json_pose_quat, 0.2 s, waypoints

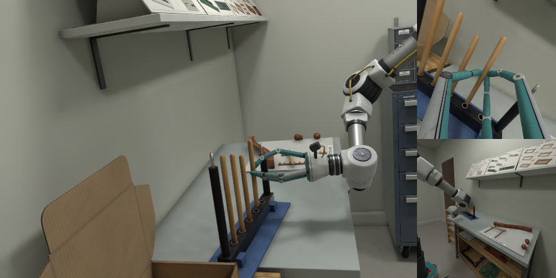R 700 -32 172, 100 -9 0, -9 -100 0, 8, tips 0 -18 199, 7 3 199, -4 3 199. Base. Camera 689 1027 560, 12 -96 -25, -99 -8 -14
{"arm": {"position": [0.700, -0.032, 0.172], "rotation": [0.030, 0.706, -0.031, 0.707], "gripper": 0.008, "thumb": [0.000, -0.018, 0.199], "index": [0.007, 0.003, 0.199], "middle": [-0.004, 0.003, 0.199]}, "base": [0.000, 0.000, 0.000]}

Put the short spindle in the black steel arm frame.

{"arm": {"position": [0.705, -0.032, 0.172], "rotation": [0.031, 0.706, -0.029, 0.707], "gripper": 0.000, "thumb": [0.000, -0.005, 0.195], "index": [0.003, -0.005, 0.196], "middle": [0.001, -0.008, 0.195]}}
